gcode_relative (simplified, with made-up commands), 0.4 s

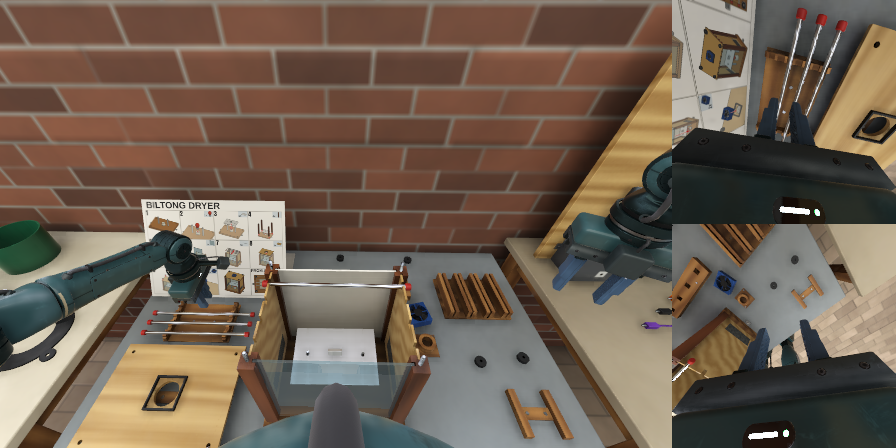R 374 -389 359, 0 0 -100, -48 -88 0, 44. L 528 348 102, 6 0 -100, -100 2 -6, 18. Base. Head 0 40. Camera 114 0 711, 77 0 -64, 0 -100 0

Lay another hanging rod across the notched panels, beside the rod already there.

T2 G91 G1 X4.3 Y28.2 Z-53.4
